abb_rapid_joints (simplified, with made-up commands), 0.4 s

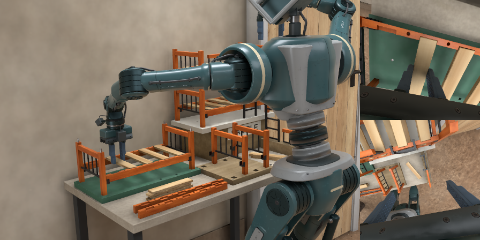R joints 143 52 -109 94 -56 112 -137, 389 -288 1281, -1 0 -100, 0 -100 0, 110. L joints 87 55 -109 75 -86 68 21, 513 394 874, 0 0 -100, 2 -100 0, 29. Torso joints 434. Base. Camera -958 1200 1406, 78 -58 -23, -60 -80 -4
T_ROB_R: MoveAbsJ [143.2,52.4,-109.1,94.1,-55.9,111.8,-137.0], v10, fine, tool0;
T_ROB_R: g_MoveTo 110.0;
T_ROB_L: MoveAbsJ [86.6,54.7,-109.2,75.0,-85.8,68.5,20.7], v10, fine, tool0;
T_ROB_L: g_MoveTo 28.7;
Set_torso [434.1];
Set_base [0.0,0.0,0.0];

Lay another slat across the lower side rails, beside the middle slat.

T_ROB_L: MoveAbsJ [86.4,54.6,-109.2,74.8,-85.8,68.3,20.6], v10, fine, tool0;
T_ROB_L: g_MoveTo 39.7;
Set_base [0.0,-0.1,0.0];
